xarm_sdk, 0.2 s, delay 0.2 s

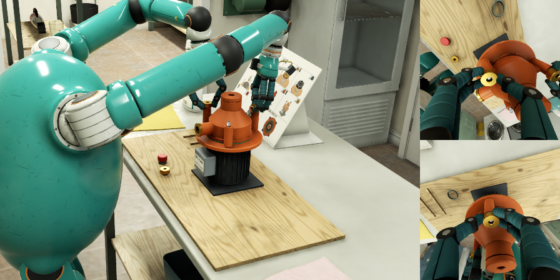R 545 -44 230, -19 -1 -98, -16 -99 4, 16, tips 0 -18 144, 12 12 144, -12 19 146. L 422 23 230, 9 -16 -98, 85 -50 16, 18, tips 0 17 145, 12 -19 146, -12 -16 145. Base. Camera -228 -1359 813, 39 82 -42, 91 -42 4
right.set_servo_cartesian([544.9, -43.8, 229.6, 177.9, 10.6, -9.8])
right.set_gripper_position(111)
right.move_thumb(0.0, -17.9, 144.1)
right.move_index(11.5, 12.4, 144.1)
right.move_middle(-11.5, 19.1, 146.4)
left.set_servo_cartesian([421.9, 22.6, 229.5, 170.8, 5.6, 59.0])
left.set_gripper_position(119)
left.move_thumb(0.0, 17.4, 144.8)
left.move_index(11.5, -18.6, 146.3)
left.move_middle(-11.5, -16.2, 145.2)
base.move(0.0, 0.0, 0.0)

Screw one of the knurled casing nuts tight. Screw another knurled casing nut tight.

right.set_servo_cartesian([538.2, -43.1, 231.6, 177.4, 10.8, -10.8])
right.set_gripper_position(10)
right.move_thumb(0.0, 11.8, 128.4)
right.move_index(11.5, -4.6, 136.1)
right.move_middle(-11.5, -6.3, 135.3)
left.set_servo_cartesian([423.7, 25.4, 230.7, 169.0, 0.6, 33.7])
left.set_gripper_position(1)
left.move_thumb(0.0, -13.6, 126.8)
left.move_index(11.5, 8.2, 134.9)
left.move_middle(-11.5, 5.8, 135.4)
base.move(-0.1, 0.0, 0.0)
